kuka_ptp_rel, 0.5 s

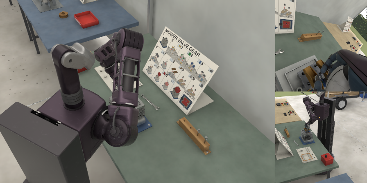R joints 130 -16 -135 94 135 -81 171, 394 27 189, 1 -1 -100, -12 -99 1, 10, tips 15 23 90, 15 55 91, 6 36 58, -9 35 50, -18 34 45. Torso joints 655. Base. Camera -376 -467 1080, 62 34 -70, 49 -87 1

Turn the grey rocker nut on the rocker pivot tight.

PTP_REL {A1 -2.13, A2 9.06, A3 10.38, A4 18.15, A5 -32.18, A6 1.70, A7 -12.57}
GRIP(8.2)
SET_index({index_x -1.1, index_y -0.3, index_z 0.2})
SET_middle({middle_x 0.0, middle_y 0.4, middle_z 1.5})
SET_ring({ring_x 0.1, ring_y -0.6, ring_z 2.9})
SET_little({little_x -0.2, little_y -0.5, little_z 2.9})
